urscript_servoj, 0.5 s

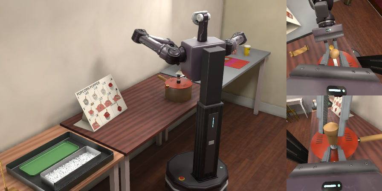R joints 93 60 -124 118 -21 34 -135, 342 -52 945, -25 83 -49, 96 28 0, 21. L joints 115 36 -117 130 -32 8 -86, 341 -44 1018, -3 -58 -81, -100 4 1, 30. Torso joints 749. Base. Camera -2175 1415 2146, 83 -36 -43, -39 -92 0
servoj([1.6195, 1.0556, -2.1656, 2.0552, -0.3725, 0.6020, -2.3506]) # right
rq_move(207) # right
servoj([2.0149, 0.6292, -2.0411, 2.2725, -0.5665, 0.1337, -1.5009]) # left
rq_move(186) # left
set_torso([0.749])
set_base([0.000, 0.000, 0.0000])

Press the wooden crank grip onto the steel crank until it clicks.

servoj([1.6189, 1.0551, -2.1653, 2.0546, -0.3711, 0.6023, -2.3499]) # right
rq_move(255) # right
servoj([1.9848, 0.6217, -2.0604, 2.2648, -0.5533, 0.1055, -1.5278]) # left
rq_move(208) # left
set_base([0.000, 0.000, 0.0001])
